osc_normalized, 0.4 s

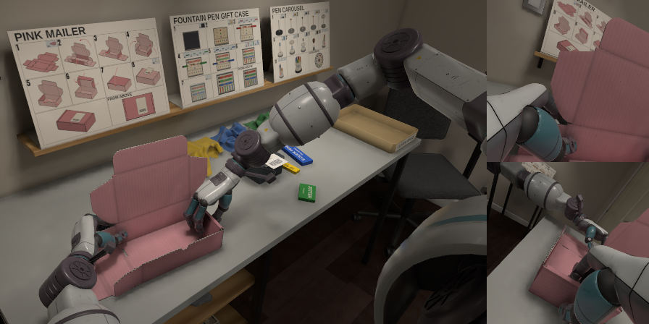R 710 -53 30, 3 16 -99, 19 97 16, 16, tips 21 43 152, 29 79 154, 6 80 154. L 825 150 44, 17 -82 -55, -96 -1 -28, 0, tips 23 -47 153, 32 -67 154, 6 -62 153. Base. Camera 109 525 763, 55 -65 -52, -72 -69 10

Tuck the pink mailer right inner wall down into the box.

[0.002, -0.002, 0.001, 0.000, 0.000, 0.000, 1.00, 0.002, 0.025, -0.007, 0.001, -0.015, 0.000, -0.001, -0.007, -0.001, 0.000, 0.000, 0.000, 0.000, 0.000, 0.000, 1.00, 0.000, 0.000, 0.000, 0.000, 0.000, 0.000, 0.000, 0.000, 0.000, 0.000, 0.000, 0.000]
